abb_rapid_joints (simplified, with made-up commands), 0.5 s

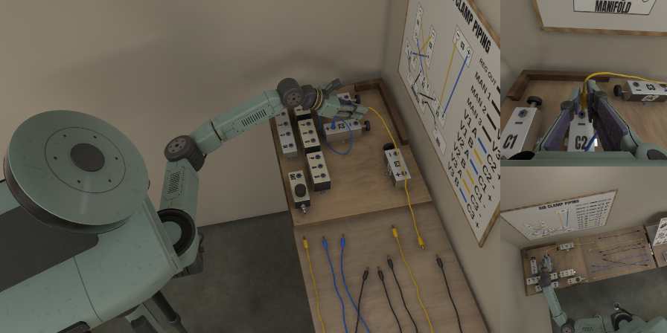R joints -73 78 74 85 91 47 12, 914 237 125, 80 -29 -52, -32 -95 3, 11. Torso joints 618. Base. Camera 244 -646 1326, 19 58 -80, 88 -45 -12
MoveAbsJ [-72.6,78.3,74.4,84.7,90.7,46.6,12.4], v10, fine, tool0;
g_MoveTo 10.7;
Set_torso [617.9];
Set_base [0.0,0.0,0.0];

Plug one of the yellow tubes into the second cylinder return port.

MoveAbsJ [-73.0,76.2,75.8,84.8,91.7,45.1,13.5], v50, fine, tool0;
g_MoveTo 0.0;
Set_base [0.0,0.2,0.0];
